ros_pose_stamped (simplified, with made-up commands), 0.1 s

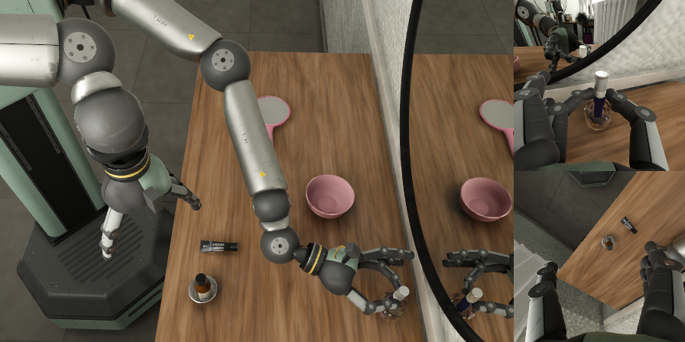R 559 25 1032, 0 0 -100, 0 100 0, 126, tips 0 -75 145, 23 74 147, 0 74 147, -23 74 147. L 882 307 830, 89 42 -18, 42 -91 -3, 13, tips 0 17 145, 23 -78 145, 0 -14 147, -23 -79 145. Camera 925 -91 1639, -43 41 -81, 69 73 0
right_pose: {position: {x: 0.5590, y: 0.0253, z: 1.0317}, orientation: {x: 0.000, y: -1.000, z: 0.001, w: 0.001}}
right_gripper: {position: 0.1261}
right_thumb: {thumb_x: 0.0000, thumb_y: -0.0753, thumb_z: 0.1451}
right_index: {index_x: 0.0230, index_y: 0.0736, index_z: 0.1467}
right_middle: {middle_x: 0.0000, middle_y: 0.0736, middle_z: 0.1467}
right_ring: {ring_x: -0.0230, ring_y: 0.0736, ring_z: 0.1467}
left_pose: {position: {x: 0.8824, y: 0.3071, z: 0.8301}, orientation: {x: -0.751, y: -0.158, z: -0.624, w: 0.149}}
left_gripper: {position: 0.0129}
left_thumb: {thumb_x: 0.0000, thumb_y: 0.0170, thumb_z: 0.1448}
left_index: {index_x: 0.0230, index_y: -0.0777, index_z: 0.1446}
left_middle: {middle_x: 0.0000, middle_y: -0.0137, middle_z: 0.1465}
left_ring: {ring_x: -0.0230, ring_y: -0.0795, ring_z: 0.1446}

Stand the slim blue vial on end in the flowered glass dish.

right_pose: {position: {x: 0.5592, y: 0.0256, z: 1.0317}, orientation: {x: 0.000, y: -1.000, z: 0.001, w: 0.001}}
left_pose: {position: {x: 0.8817, y: 0.3070, z: 0.8293}, orientation: {x: -0.752, y: -0.157, z: -0.623, w: 0.149}}
left_gripper: {position: 0.0126}
left_thumb: {thumb_x: 0.0000, thumb_y: 0.0180, thumb_z: 0.1448}
left_index: {index_x: 0.0230, index_y: -0.0777, index_z: 0.1445}
left_middle: {middle_x: 0.0000, middle_y: -0.0147, middle_z: 0.1465}
left_ring: {ring_x: -0.0230, ring_y: -0.0797, ring_z: 0.1446}
